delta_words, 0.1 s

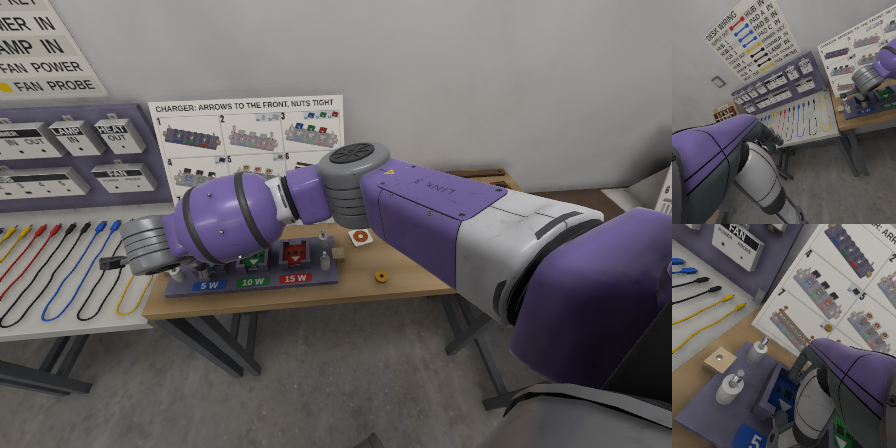R -273 477 308, 0 100 -2, -10 1 99, 28, tips 16 19 107, 16 77 108, 6 46 62, -10 43 56. L -389 124 -134, 0 100 0, 53 0 -85, 96, tips 15 12 123, 21 -106 124, 4 -106 125, -13 -107 122. Base. Head -32 49. Camera 502, 0 75 66, 100 0 0

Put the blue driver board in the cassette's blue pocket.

R down 2 close 15t500502499i501496499m500500500r500500500 L right 0 E501499
